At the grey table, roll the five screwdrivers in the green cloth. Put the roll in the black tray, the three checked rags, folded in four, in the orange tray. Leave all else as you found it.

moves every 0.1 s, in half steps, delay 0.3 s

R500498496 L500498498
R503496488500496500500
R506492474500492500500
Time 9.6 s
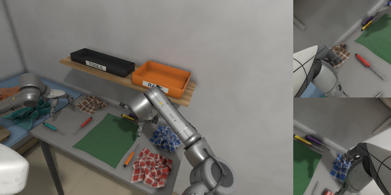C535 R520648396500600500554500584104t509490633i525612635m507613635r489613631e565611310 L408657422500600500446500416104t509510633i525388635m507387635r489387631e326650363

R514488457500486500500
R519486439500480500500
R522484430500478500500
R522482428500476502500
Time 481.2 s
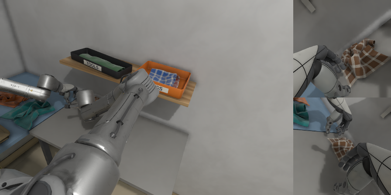C535 R438669429501600503476498597042t514522634i525580636m506580635r489581631e504571358 L406672464506599511455513412042t514478634i525420635m506420635r488420631e320595390

R492512547502494502500e455522508 L505506516506506497500
R494510544502494502500e461528505 L507506515506506499500
R495508540e463536505 L505508514506506499500
R497506538502496500500e466536503 L505506516506506499500
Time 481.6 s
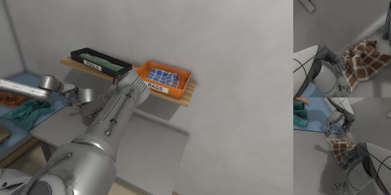C535 R436673438500600502472498596042t514522634i525580636m506580635r489581631e496574360 L406674468508599514453516413042t514478634i525420635m506420635r488420631e322597391

R495508536502494500500e464534499 L505508512504504498500
R497506534502494502500e464536501 L505506508502502498500
R497504530502494502500e464534499 L504504504
R500504526502494500500e464538499 L504504502
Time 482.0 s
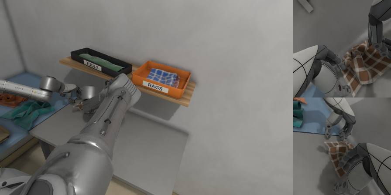C535 R435675447500600502468498595042t514522634i525580636m506580635r489581631e489580361 L407676471509598517449520416042t514478634i525420635m506420635r488420631e324600391

R500502524502496500500e462536497 L504504500
R498506522500496500500e455540492 L502506498
R498502522502494500500e452546494 L502506498
R499504516500494500500 L502506498
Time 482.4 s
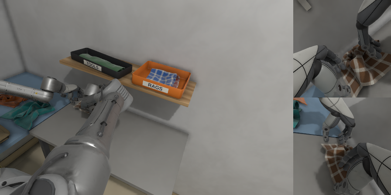C535 R434677454498600502464497593042t514522634i525580636m506580635r489581631e483586360 L408677473510598518449520416042t514478634i525420635m506420635r488420631e325601391

R501502512502496500500 L504504498
R500502504500498500500 L502502498
R502498498
hold
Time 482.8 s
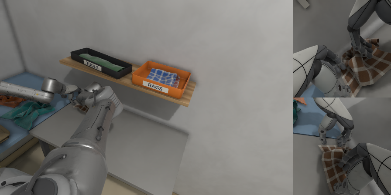C535 R433678459497600501461498592042t514522634i525580636m506580635r489581631e474594359 L408679473510598518449520416042t514478634i525420635m506420635r488420631e326603391

hold
hold
hold
hold
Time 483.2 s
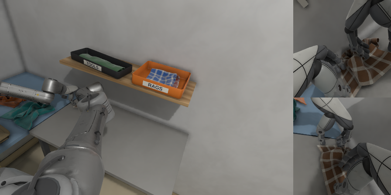C535 R433679461497600502460498592042t514522634i525580636m506580635r489581631e471597358 L409679473510598518449520416042t514478634i525420635m506420635r488420631e326603391

hold
L502496496
hold
hold
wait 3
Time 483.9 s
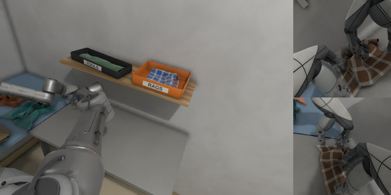C535 R433679461498600502460498592042t514522634i525580636m506580635r489581631e471597358 L409679473510598518449520416042t514478634i525420635m506420635r488420631e326603391

R501500490 L500500496
R501504490 L500504496
R501510488e489528491 L500508498
R501512488e485530489 L500508498
R503514488e471530487 L502508496
R503514488e457524484 L502508496
R501510486e473518490 L500508496
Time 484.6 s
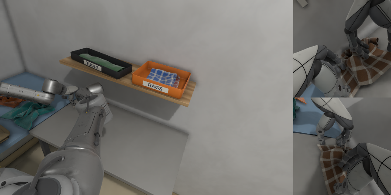C535 R433681461498600502460498592042t514522634i525580636m506580635r489581631e469601357 L408681473510598518449520416042t514478634i525420635m506420635r488420631e326604391

Re495510494 L498508496
R503496488
hold
hold
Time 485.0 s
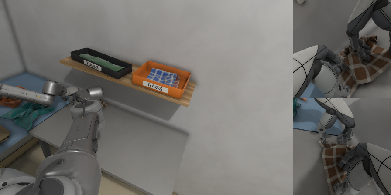C535 R433684460498600502460498592042t514522634i525580636m506580635r489581631e464604355 L409683473510598518449520417042t514478634i525420635m506420635r488420631e327606391

L500498498
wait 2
R503494488t501504500i500496500m500496500r500497500
R503494486t501506500i500494500m500495500r500495500 Lt500500501
R505494484i500494500m500495500r500495500
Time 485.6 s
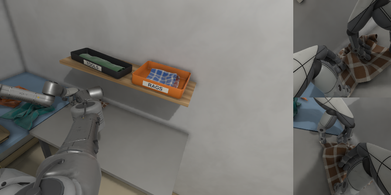C535 R433684460498600502460498592042t514522634i525580636m506580635r489581631e464604355 L409683473510598518449520416042t514478634i525420635m506420635r488420631e327606391

R507496485t501505500i500494500m500495500r500495500
R505496484t501504500i500494500m500495500r500495500
R503496484t501504500i500494500m500495500r500495500
R503496484t501504500i500494500m500495500r500495500
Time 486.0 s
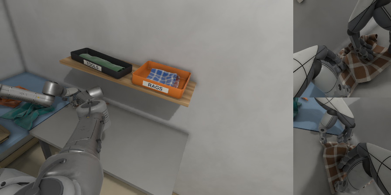C535 R434684459498600502460498592031t515527634i525574636m506575635r489576631e472603356 L409683473510598518449520416042t514478635i525420635m506420635r488420631e327606391

R505496484t501504500i500494500m500495500r500495500
R505496484t501504500i500494500m500495500r500495500
R505496486t501504500i500493500m500495500r500495500 Lt500501499
R503496486t501504500i500493500m500495500r500495500
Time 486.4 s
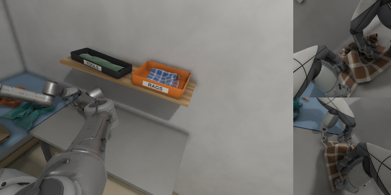C535 R434684458498600502460498592019t516532634i525566636m506568635r489570631e478602357 L409683473510598518449520416041t514478635i525420635m506420635r488420631e327606391

R503496486t501504500i500493499m500495500r500495500
R505496486t501504500m500494500r500495500 Lt500501500
R505496488t501504500m500494500r500495500 Lt500501500
R503496488t501504500r500495500
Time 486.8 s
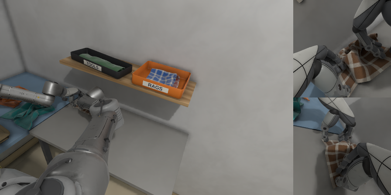C535 R435684456498600502460497592007t516537634i525558636m506562636r489563631e482601357 L408683473510598517449520416042t514478634i525420635m506420635r488420631e327606391

Rt501504500r500496500
Rt501504500
Rt500502499i500499500m500499499 Lt500501501
Rt501509497i499495498m500497498
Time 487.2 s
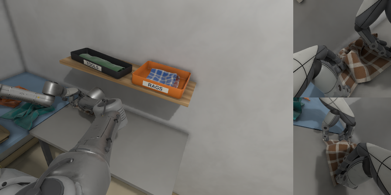C535 R435684455498600502460497592000t517542634i525555635m506556636r489557632e484601357 L409683473510598518449520416042t514478634i525420635m506420635r488420631e327606390

Rt502516493i498490496m500495497
Rt502516494
Rt500506498i498495499m500499500
Rt500501500i499498500m500500501
Rt500500499i499498499
Rt500502499
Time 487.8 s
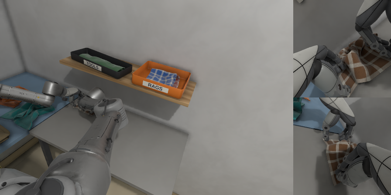C535 R435684455498600502460497592000t518546633i526555635m507553634r489555631e484601357 L409683473510598518449520416042t514478634i525420635m506420635r488420631e327606391

hold
R503496492t501504499i500501500
R503496490 Lt500502500
hold
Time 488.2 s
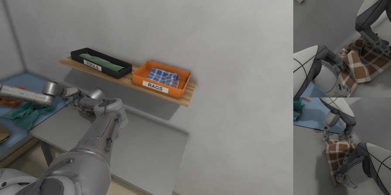C535 R435684455498600502460497592000t517542634i524552635m507553635r489555631e484601357 L409683473510598518449520416042t514478634i525420635m506420635r488420631e327606391

hold
hold
R501494494i501502500
R501490494t501504499i501502500
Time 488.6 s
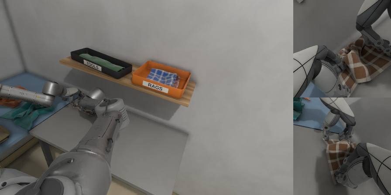C535 R436684455498600502460497592000t517542634i524552635m507553635r489555631e485600357 L409683473510598518449520416042t514478634i525420635m506420635r488420631e327606391

R503486492
R505484492
R511482491
R513482489
R519484488t501503498
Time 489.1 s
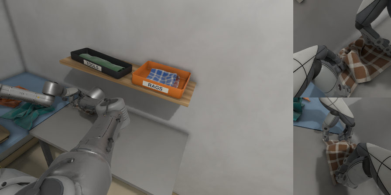C535 R436682454498600502460498592000t517542634i525552635m507553635r489555631e487599357 L409683473510598518449520416042t514478634i525420635m506420635r488420631e327606391

R523484486
R521488488i501503500
R517490489
hold
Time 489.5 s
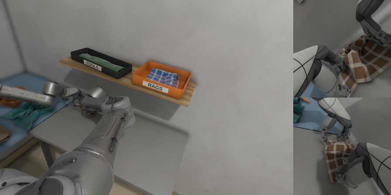C535 R439679453498600502460497592000t517541634i525552635m507553635r489555631e493597357 L409683473510598518449520416042t514478634i525420635m506420635r488420631e327606391

hold
Lt500501499
hold
hold
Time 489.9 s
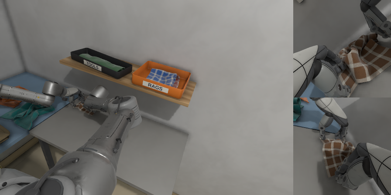C535 R441678452498600502460497592000t517541633i525552635m507553635r489555631e496596357 L409683473510598518449520416042t514478634i525420635m506420635r488420631e327606391

Lr500501500
Lt500495500i500503500m500501500r500505500
Lt501489499i500506499m500503499
R502498496 Lt501485498i499509498m500504499r500504500
Lt500490499i499506499m500504500r500503500
Lt498509502i500495501m500498501r500495500
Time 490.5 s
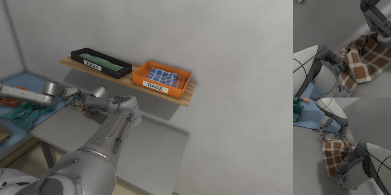C535 R441678452498600502460497592000t517541633i525552635m507553635r489555631e496596357 L409683473510598518449520416039t514477633i525422635m506421635r488423631e327606390

Lm500496501
Li501493501
hold
Lt500503500
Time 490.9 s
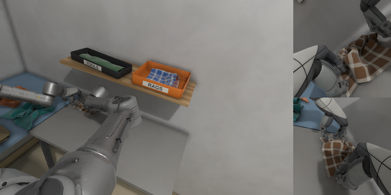C535 R441678452498600502460497592000t517541633i525552635m507553635r489555631e496596357 L409683473510598518449520416032t515471634i524425635m506423635r488423631e327606390

hold
R500496496 Lt500503500
Re494500503 L500496498e504506502
Re500502504 Le500508504
Re504508504 Lt500502500e499508506
R501496494e506512503 Le497508506
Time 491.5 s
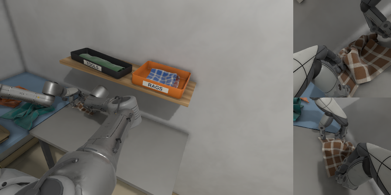C535 R441678452498600502460497592000t517541633i525552635m507553635r489555631e496596357 L409683473510598518449520416041t514478634i525420635m506420635r488419631e327606391

Re506512503 Le497510506
Re506514503 Le497512506
Re504514504 L502498496e497512508
R500498496e502514504 Le497510506
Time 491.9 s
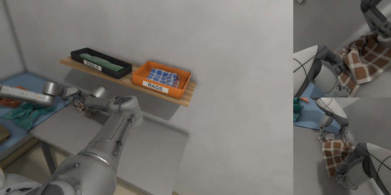C535 R441678452498600502460497592000t517541633i525552635m507553635r489555631e498597358 L408683473510598518449520416043t514479634i525420635m506420635r488419631e325608391

Re500512502 Le499508506
R500498496 L502500498t500501500
Lt500500501
hold
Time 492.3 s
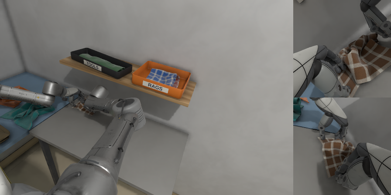C535 R441678452498600502460497592000t517541633i525552635m507553635r489555631e500599358 L409683473510598518449521416043t514479634i525420635m506420635r488419631e323609392

Lt500499500
L500500498
hold
hold
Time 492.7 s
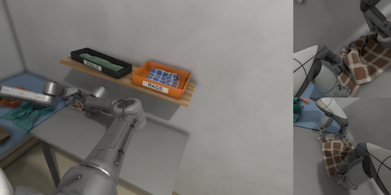C535 R441678452498600502460497592000t517541633i525552635m507553635r489555631e500600358 L409683473510598517449520416042t514478634i525420635m506420635r488419631e324609392

R498498498i501505501
R496498500t500498500i502508501m500505500r500505500
R492498503t498487501i502519502m500515501r500513501
R490500505t496478501i502526502m500524501r500525501
R488500505t497480500i500524499m500517500r500519500
R488500505i499515498m500513499r500513499
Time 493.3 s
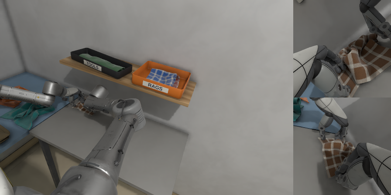C535 R441678453498600502460497592000t517540633i525554636m507556635r489558631e499600358 L409683473510598517449520416042t514478634i525420635m506420635r488419631e324609392

R488498505t499496500i499506499
R487498507
R488498505t500501500i499500500m500502500
R488500505
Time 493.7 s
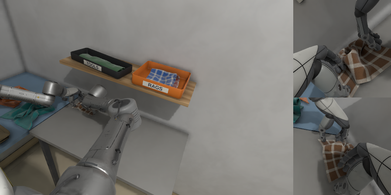C535 R438679455498600502460498592046t513519634i526582636m507580635r489581632e495601359 L409683473510598517449520416042t514478634i525420635m506420635r488419631e324609392

R490500505502500500500i499499500
R488500505t500501500 L500500498498500502500
R492502503 L500500498494502503500
R492506501 L500500498492502505500
